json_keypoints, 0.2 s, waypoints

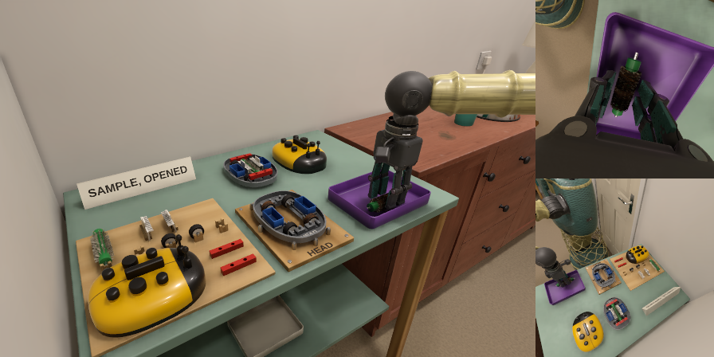R 604 -463 842, 1 0 -100, 97 -23 1, 40. Camera 336 172 1244, 63 -60 -49, -69 -72 -1
{"arm": {"points": [603.1, -463.6, 962.4, 574.6, -456.1, 842.2, 633.3, -470.0, 842.6]}}

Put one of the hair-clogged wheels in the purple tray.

{"arm": {"points": [603.4, -463.9, 975.8, 575.0, -456.3, 855.6, 633.7, -470.3, 856.0]}}
